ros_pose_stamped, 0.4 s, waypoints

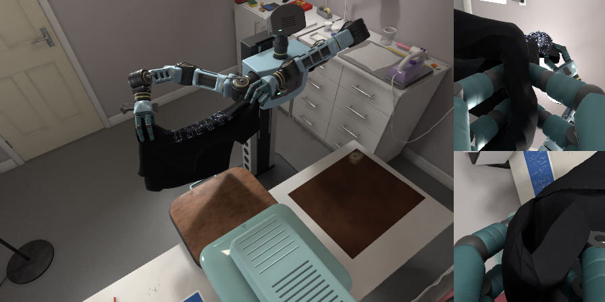R 161 -720 1239, 71 -34 -61, -55 26 -79, 1, tips 18 -5 132, 19 12 132, -19 10 132, -19 -6 132. L 217 -293 1244, 6 -98 -20, 1 -19 98, 0, tips 18 0 128, 19 -16 129, -19 -18 130, -19 0 128. Camera 995 -825 1991, -59 31 -74, 53 85 -7
right_pose: {position: {x: 0.1615, y: -0.7200, z: 1.2392}, orientation: {x: -0.480, y: 0.759, z: -0.371, w: 0.236}}
right_gripper: {position: 0.0008}
right_thumb: {thumb_x: 0.0184, thumb_y: -0.0047, thumb_z: 0.1322}
right_index: {index_x: 0.0186, index_y: 0.0122, index_z: 0.1320}
right_middle: {middle_x: -0.0186, middle_y: 0.0096, middle_z: 0.1323}
right_ring: {ring_x: -0.0186, ring_y: -0.0065, ring_z: 0.1324}
left_pose: {position: {x: 0.2168, y: -0.2926, z: 1.2445}, orientation: {x: 0.773, y: 0.023, z: 0.019, w: 0.634}}
left_gripper: {position: 0.0005}
left_thumb: {thumb_x: 0.0183, thumb_y: 0.0002, thumb_z: 0.1278}
left_index: {index_x: 0.0186, index_y: -0.0165, index_z: 0.1291}
left_middle: {middle_x: -0.0186, middle_y: -0.0178, middle_z: 0.1301}
left_ring: {ring_x: -0.0186, ring_y: -0.0001, ring_z: 0.1281}

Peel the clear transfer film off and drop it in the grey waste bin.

right_pose: {position: {x: 0.1206, y: -0.7170, z: 1.2465}, orientation: {x: -0.446, y: 0.780, z: -0.382, w: 0.215}}
right_gripper: {position: 0.0000}
right_thumb: {thumb_x: 0.0183, thumb_y: 0.0213, thumb_z: 0.1154}
right_index: {index_x: 0.0186, index_y: -0.0249, index_z: 0.1075}
right_middle: {middle_x: -0.0186, middle_y: -0.0265, middle_z: 0.1071}
right_ring: {ring_x: -0.0186, ring_y: 0.0286, ring_z: 0.1063}
left_pose: {position: {x: 0.1983, y: -0.2925, z: 1.2514}, orientation: {x: 0.772, y: 0.023, z: 0.019, w: 0.635}}
left_gripper: {position: 0.0000}
left_thumb: {thumb_x: 0.0183, thumb_y: -0.0152, thumb_z: 0.1185}
left_index: {index_x: 0.0186, index_y: 0.0116, index_z: 0.1141}
left_middle: {middle_x: -0.0186, middle_y: 0.0116, middle_z: 0.1145}
left_ring: {ring_x: -0.0186, ring_y: -0.0254, ring_z: 0.1098}
